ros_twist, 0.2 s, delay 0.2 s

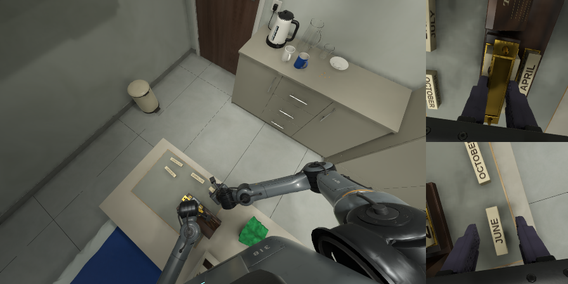R 258 -58 95, 31 13 -94, 38 -93 0, 52. L 233 86 106, 6 3 -100, -46 89 0, 28. Base. Camera 211 -23 989, 33 -15 -93, -41 -91 0

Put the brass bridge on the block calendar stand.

right_twist: {linear: {x: 0.000, y: 0.000, z: 0.000}, angular: {x: 0.00, y: 0.00, z: 0.00}}
right_gripper: {position: 0.052}
left_twist: {linear: {x: 0.000, y: 0.000, z: 0.000}, angular: {x: 0.00, y: 0.00, z: 0.00}}
left_gripper: {position: 0.040}
cmd_vel: {linear: {x: 0.000, y: 0.000}, angular: {z: 0.00}}
